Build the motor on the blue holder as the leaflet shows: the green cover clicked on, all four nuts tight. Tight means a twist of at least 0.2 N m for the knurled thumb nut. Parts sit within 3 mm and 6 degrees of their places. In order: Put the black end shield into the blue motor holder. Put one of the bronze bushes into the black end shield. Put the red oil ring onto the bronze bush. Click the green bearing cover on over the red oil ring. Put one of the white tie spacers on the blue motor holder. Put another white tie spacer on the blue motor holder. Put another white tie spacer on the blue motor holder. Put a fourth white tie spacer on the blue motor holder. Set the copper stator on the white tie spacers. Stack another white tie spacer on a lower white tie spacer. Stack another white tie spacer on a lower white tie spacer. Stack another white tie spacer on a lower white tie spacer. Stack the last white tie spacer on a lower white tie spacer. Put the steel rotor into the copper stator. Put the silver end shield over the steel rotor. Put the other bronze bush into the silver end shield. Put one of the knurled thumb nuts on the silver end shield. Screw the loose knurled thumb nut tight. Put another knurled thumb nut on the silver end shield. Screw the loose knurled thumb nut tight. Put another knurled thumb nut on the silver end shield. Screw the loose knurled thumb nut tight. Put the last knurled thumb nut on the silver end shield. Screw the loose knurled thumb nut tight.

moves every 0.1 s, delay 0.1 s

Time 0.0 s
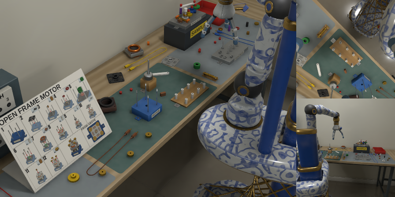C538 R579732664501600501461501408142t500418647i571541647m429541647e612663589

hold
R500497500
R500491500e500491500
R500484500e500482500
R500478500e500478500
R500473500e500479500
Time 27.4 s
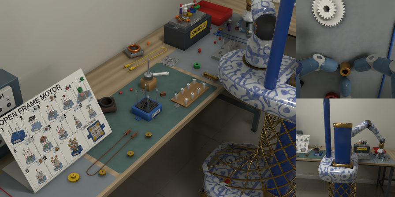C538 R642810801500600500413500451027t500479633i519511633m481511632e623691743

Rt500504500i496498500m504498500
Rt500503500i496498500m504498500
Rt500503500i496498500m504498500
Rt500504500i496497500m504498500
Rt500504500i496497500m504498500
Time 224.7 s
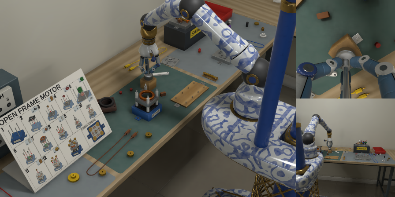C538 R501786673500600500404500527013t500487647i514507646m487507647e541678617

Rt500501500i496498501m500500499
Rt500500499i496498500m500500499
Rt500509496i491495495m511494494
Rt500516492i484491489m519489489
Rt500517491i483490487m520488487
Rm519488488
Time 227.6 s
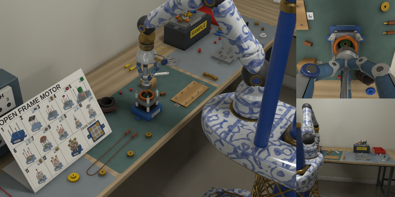C538 R499768627500600500407500462007t500489646i510506645m489507646e555655593

R501501500
hold
hold
R500499500
R501501500500500498500
R501504500
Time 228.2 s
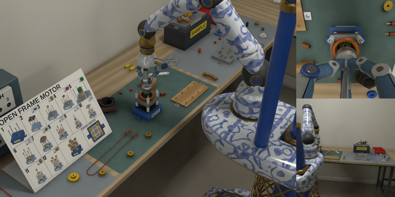C538 R500770627500600500407500462007t500489646i510506645m489507646e555655593

R500505500499500499500
R501504499
R501503500
R500504500
R500504500
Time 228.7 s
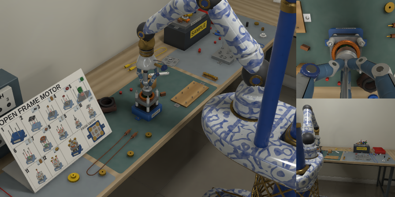C538 R500773626502600499407501462007t500489646i510506645m489507646e552657594

R500499500t499520488m524482482
hold
R500499500
hold
hold
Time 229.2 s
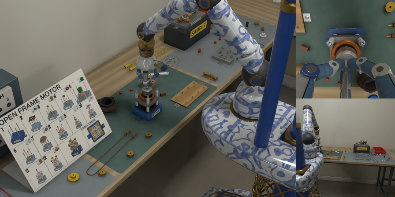C538 R500773626502600499407501462007t500489646i510506645m489506646e552657594

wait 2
R500501500
R500504500
R501505500
R500499500
R500498499
Rt499520488i477487483m525482480
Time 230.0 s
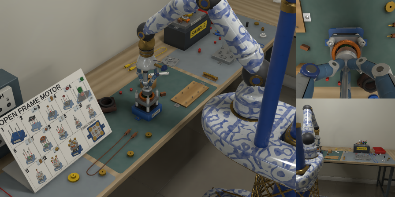C538 R500773627502600499407501462007t500489646i510506645m488506646e552657594

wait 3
R501500500
hold
R500501500
R500501500
hold
hold
R500500500t499520488m525482481
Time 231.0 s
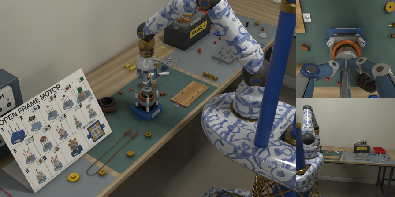C538 R500773627502600499407501462007t500489646i510506645m489506646e552657594

R501499500t499520488i478487484
Rt499520488
R499499499t499520488
R498498499t499520488
R500499499t499520488
R501500500t499520488m525482480
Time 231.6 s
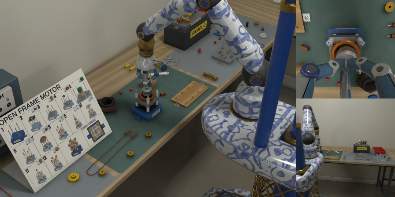C538 R500773626502600499407501462007t500489646i510506645m489506646e552657594

R500501500t499520488
R500502500t499520488m525482481
Rt499520488
R500501500t499520488
R499499501t498520488
Rt498520488
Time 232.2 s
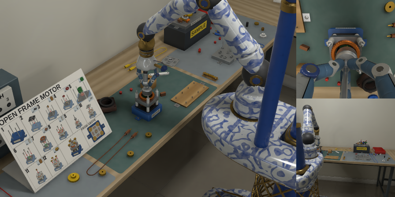C538 R500773626502600499407501462007t500489646i510506645m489506646e552657594

R500499501t498520488i478488484m525482480
R502498502t498520488
R501499501t498520488
R500500500t498520488
R500501500t498520488
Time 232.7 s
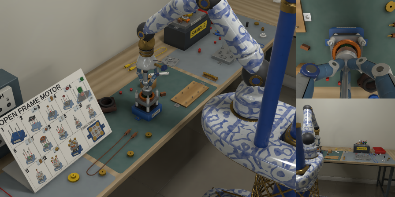C538 R500773627502600499407501462007t500489646i510506645m489506646e552657594

Rt498520488
R500502500t498520488
R500501499t498520488
R502500499t498520488
R501500500t498520488
Rt498520488
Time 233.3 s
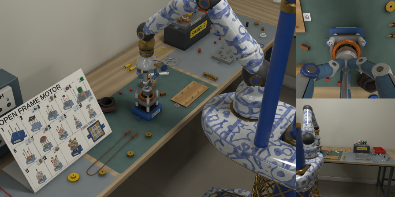C538 R500773627502600499407501462007t500489646i510506645m489506646e553657595

Rt498520488
R500501500t498520488
R500502500t498520488
R500501499t498520488
R502500498t498520488
R502500498t498520488
R501499498t498520488i479488485
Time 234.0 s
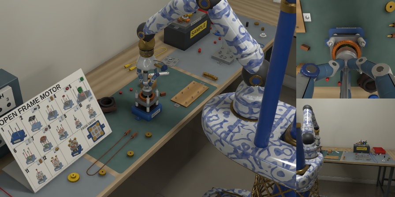C538 R500773627502600499407501462007t500489646i510506645m489506646e553657594

R499498498t498520488
R499499499t498520488
Rt498520488
R499498500t498520488
Rt498520488
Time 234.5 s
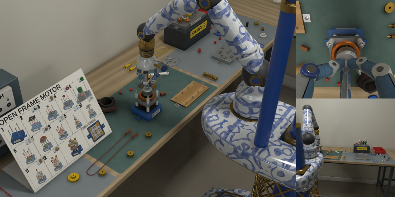C538 R500773626502600499407501462007t500489646i510506645m489506646e553657594

R499500500t498520488
R500502500t498520488
Rt498520488
R501502500t498520488
Rt498520488
R499500500t498520488
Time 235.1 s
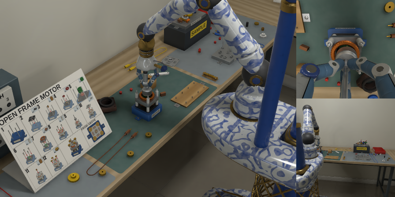C538 R500773626502600499407501462007t500489646i510506645m489506646e552657594

Rt498520488
Rt498520488
R500498501t498520488
R499499501t498520488
R499499502t498520488
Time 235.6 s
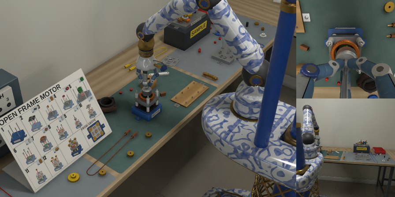C538 R499773626502600499407501462007t500489646i510506645m489506646e552657594

R500497502t498520488i480488485
R500498502t498520488
R500500501t498520488
R500502500t498520488m526482480
R500502500t498520488
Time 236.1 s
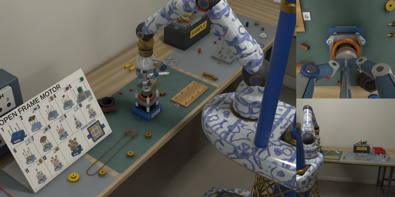C538 R499773627502600499407501462007t500489646i510506645m489506646e552658595

R501501500t498520488
R501501500t498520488
R500502499t498520488
R500502499t498520488
R500503500t498520488
Rt498520488i480488486
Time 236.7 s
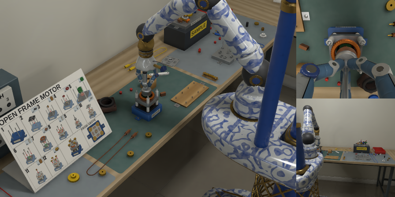C538 R499774627502600499407501462007t500489646i510506645m489506646e552658595

R501502499500500499500t498520488
R501501499t498520488
Rt498520488
Rt498520488
R500500500t498520488
R501500500t498520488
R501500499t498520488
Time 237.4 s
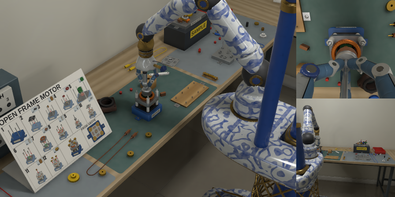C538 R499774627502600499407502462007t500489646i510506645m489506646e552658595

R500498499t498520488
R499499499t498520488
R499499500t498520488
R499498501t498520488
Rt498520488
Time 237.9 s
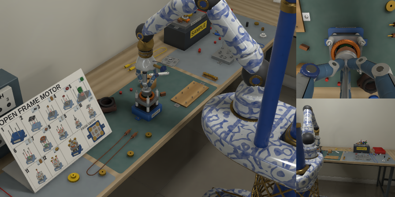C538 R499773627503600499407502462007t500489646i510506645m489506646e551658595

R500500501t497520488
R500501500t497520488
R500501500t497520488
R500502500t497520488
R501502499t497520488
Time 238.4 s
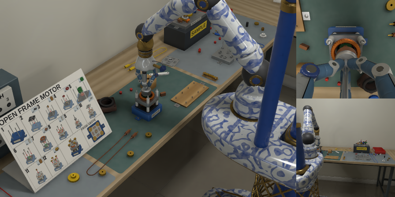C538 R499774627502600499407502462007t500489646i510506645m489506646e551658595

R501501500t497520488
R502500501t497520488
R501500501t497520488
R501499500t497520488
R502498500t497520488i480489486
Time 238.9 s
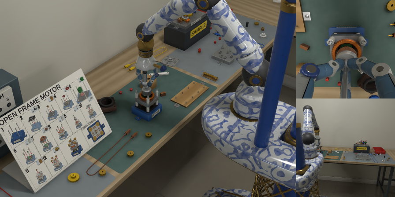C538 R499774627503600499407502462007t500489646i510506645m489506646e552658595

R501499500t497520488
R500498499t497520488
R500497498t497520488
R501499499t497520488
R501501500t497520488
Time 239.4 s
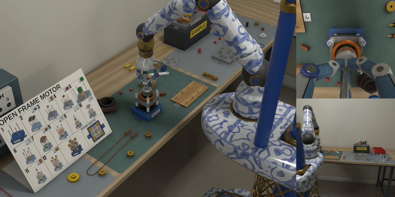C538 R500773627503600499407502462007t500489646i510506645m489506646e552658595

R500502500t497520488
Rt497520488
R500502500t497520488
R501501500t497520488
R500500498t497520488
Rt497520488
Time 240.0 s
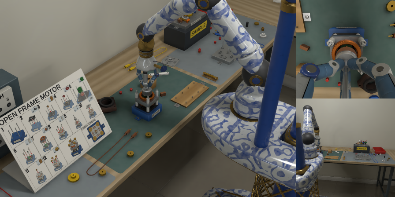C538 R500774627502600499407502462007t500489646i510506645m489506646e552658595

R500499499t497520488
R499498500t497520488
R498499500t497520488
Rt497520488
R499497500t497520488
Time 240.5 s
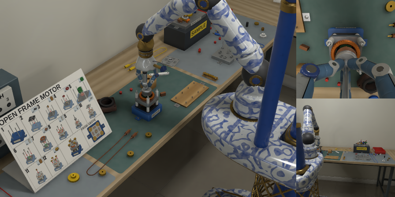C538 R499773626503600499407502462007t500489646i510506645m489506646e552658595

R499499500t497520488i481488486
Rt497520488
R500501500t497520488
R500502500t497520488
Rt497520488
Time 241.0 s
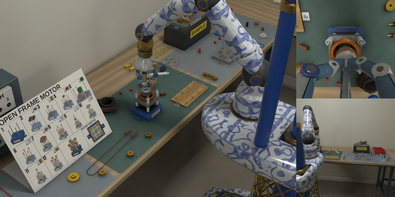C538 R499774627503600499407502462007t500489646i510506645m489506646e551658595

R501501500t497520488
R501500500t497520488
R500499501t497520488
Rt497520488
R500499502t497520488
R500498502t497520488
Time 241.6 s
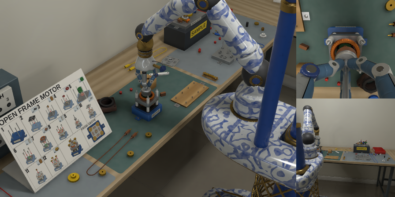C538 R499774627503600499407502462007t500489646i511506645m489506646e551658595

R500499501t497520488
R500501500t497520488i481489486
R501501500t497520489
R501502500t497520488
R500502499t497520488
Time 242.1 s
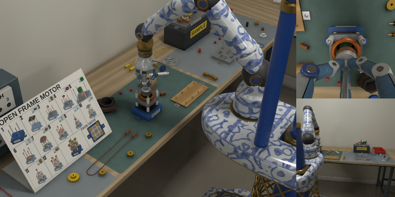C538 R499774627502600499407502462007t500489646i510506645m489506646e551658595

R500500499t497520488i481489487
R501500501t497520488
Rt497520488
Rt497520488m525482480
R500501500t497520488
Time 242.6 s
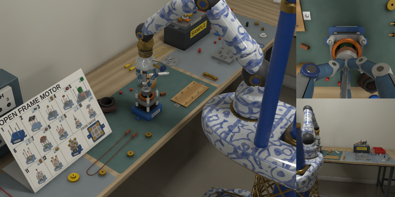C538 R499774628502600499407502462007t500489646i510506645m489506646e551658595

R500502500t497520488
Rt497520488
R501500500t497520488
Rt497520488
Rt497521488
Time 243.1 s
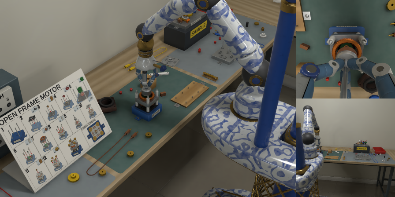C538 R499774628502600499407502462007t500489646i510506645m489506646e551658595

R500501500t497521488
Rt497520488
R500502500t497520488
R500501499t497520488
R501500499t497520488
R501500500t497520488
R501501501t497521487
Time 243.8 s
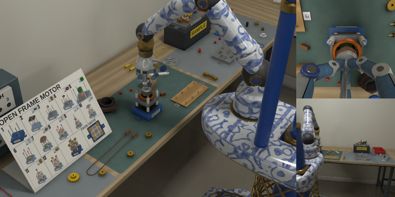C538 R499774627502600499407502462007t500489646i510506645m489506646e552658595

Rt497521487
Rt497520488
Rt497520488
R501501499t497521487
R501500498t497521487
R501499498t497520488
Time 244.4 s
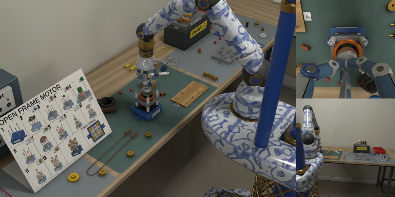C538 R500774627502600499407502462007t500489646i510506645m489506646e552658595

R501499499t497521487
R501498499t497521487
R500499499t497521487
R500500500t497521487
R500501501t497521487
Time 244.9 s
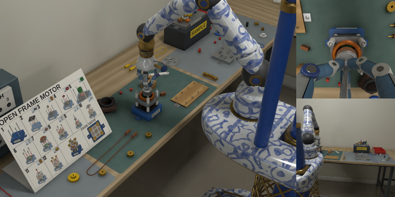C538 R500774627502600499407502462007t500489646i511506645m489506646e552658595

Rt497521487
R501501500t497520488
R500501499t497520488
R500500498t497520488
R500499498t497521487
Rt497521487
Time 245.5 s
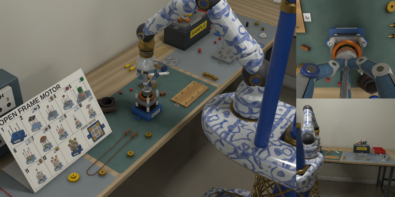C538 R500774627502600499407502462007t500489646i511506645m489506646e552658595

R500498498t497521487
R499499499t497521488
R499500500t497521487
R500501501t497521488
Rt497521488
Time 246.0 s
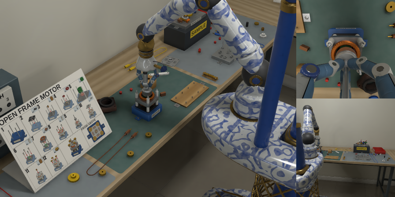C538 R500774626503600499407502462007t500489646i511506645m489506646e552658595

R501501499t497520488
Rt497521488
R499500499t497521488
Rt497521488m525483481
R499499500t497521488
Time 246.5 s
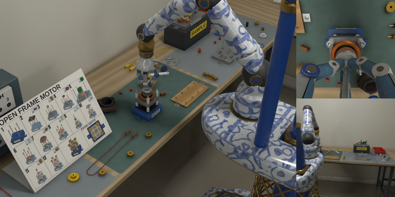C538 R500773626502600499407502462007t500489646i511506645m489506646e552658595

R498498500t497520488
Rt497521487m525482480
R500500500t497521487
R501501500t497521487
R500501500t497520488m525483481
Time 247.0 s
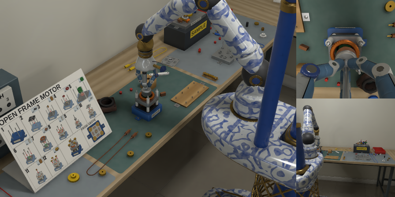C538 R499774626503600499407502462007t500489646i511506645m489506646e552658595

Rt497520488
Rt497520488
Rt497520488
Rt497520488
R500502500t497520488
R500504500t497520488
R500506499t497520488
R500499500t497520488
Rt497520488
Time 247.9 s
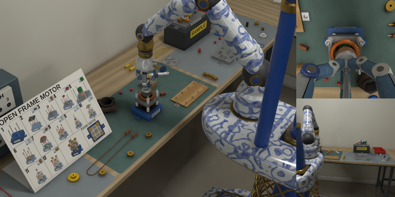C538 R499773626503600499407502462007t500489646i511506645m489506646e552658595

Rt497520488
Rt497520488
Rt497520488
Rt497520488
Rt497520488
R501500499t497520488
R501501499t497520488
R500501500t497520488
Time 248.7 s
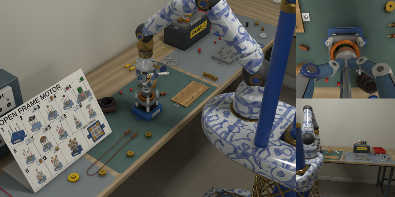C538 R499774626502600499407502462007t500490646i511506645m489506646e552658595

Rt497520488
Rt497520488
R501499499t497520488
Rt497520488i480489486
R501499500t497520488
R500498500t497520488
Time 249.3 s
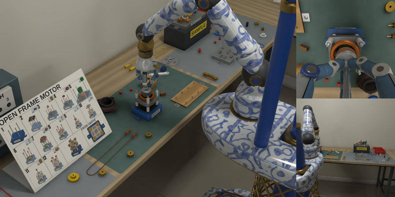C538 R499773626503600499407502462007t500490646i511506645m489506646e552658595

R499499499t497520488
R499500499t497521487
R499501500t497520488
R500501500t497520488i480488486
Rt497520488
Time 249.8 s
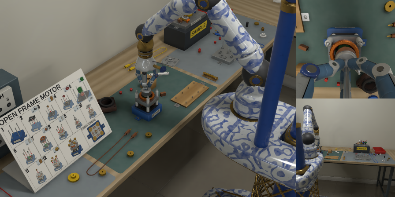C538 R499774626503600499407502462007t500490646i511506645m489506646e552658595

R501501500t497520488
R500500501t497520488
R499500501t497520488
R499499501t497520488
R501498501t497520488
R502499501t497520488
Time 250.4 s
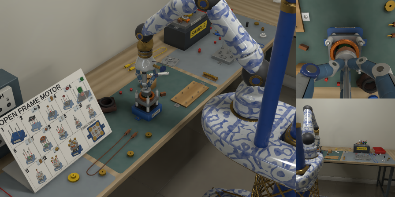C538 R499773626503600499407502462007t500490646i511506645m489506646e552658595

R501500501t497520488
R500501500t497520488
R500501500t497520488
Rt497520488
R500501499t497520488
R501500499t497520488
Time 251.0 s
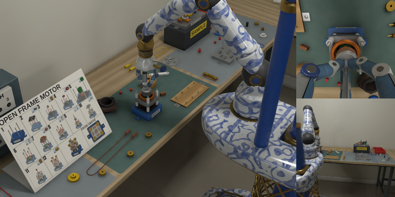C538 R499774627502600499407502462007t500490646i511506645m489506646e552658595

R502499500t497520488
R501499500t497520488
R501498498t497520488
Rt497520488
R500500500t497521488
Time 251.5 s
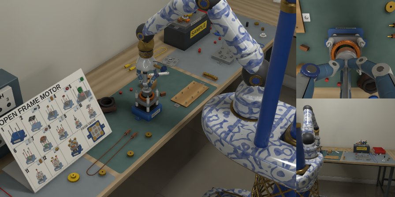C538 R500773626503600499407502462007t500489646i511506646m489506646e552657595

R500501501t497521488m524483481
R500502500t497520488
Rt497520488
R501501499t497520488
R500500499t497520488
R500500498t497520488
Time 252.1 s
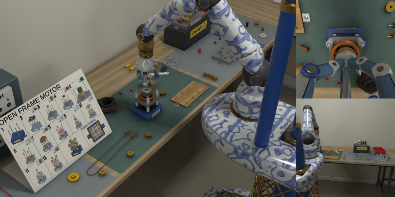C538 R500774626502600499407502462007t500489646i511506645m489506646e552657595

R500499499t497521487
R499498499t497520488
R498499500t497521487
R499500500t497521487
R500501500t497520487
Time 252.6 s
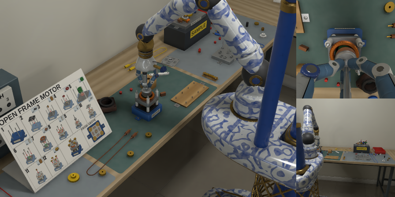C538 R499773626503600499407502462007t500489646i511506646m489506646e552658595

Rt497520488
Rt497520488
Rt497520488
R499499500t497520488i480488485
Rt497520488
Rt497520488
R499498501t497520488
R499499502t497520488
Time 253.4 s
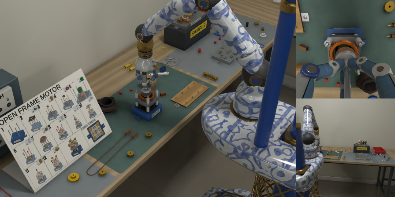C538 R499773626503600499407502462007t500490646i511506646m489506646e552658595

R500500501t497520488
R500501500t497520488
Rt497520488
R501501500t497520488
R501501499t497520488
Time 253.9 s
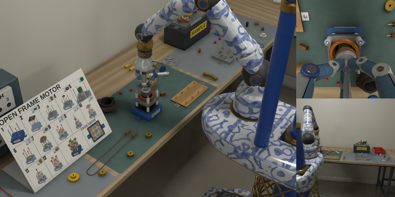C538 R498774626503600499407502462007t500490646i511506645m489506646e551658595

R500500500t497520488
R500500502t497520488m524483482
R500499501t497520488
R501498501t497520488
Rt497520488
